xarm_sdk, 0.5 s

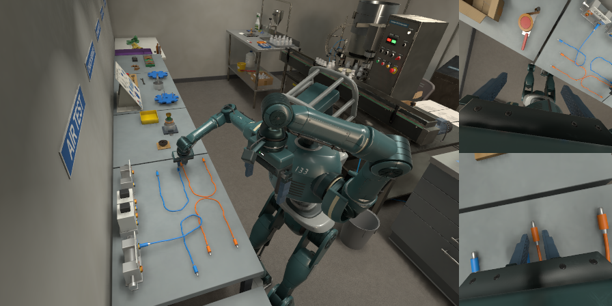R 261 -616 23, -11 -43 -90, -97 24 0, 28. L 393 139 501, 0 0 -100, 0 -100 0, 110. Base. Camera 777 482 952, -50 -64 -58, -81 59 5
right.set_servo_cartesian([260.8, -615.7, 23.3, 179.8, -26.0, -103.6])
right.set_gripper_position(214)
left.set_servo_cartesian([392.5, 139.4, 501.2, 180.0, -0.1, 0.0])
left.set_gripper_position(850)
base.move(0.0, 0.0, 0.0)

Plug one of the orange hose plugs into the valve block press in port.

right.set_servo_cartesian([259.7, -618.4, 13.2, 180.3, -25.8, -103.8])
right.set_gripper_position(0)
left.set_servo_cartesian([392.5, 139.5, 501.1, 180.0, -0.1, 0.0])
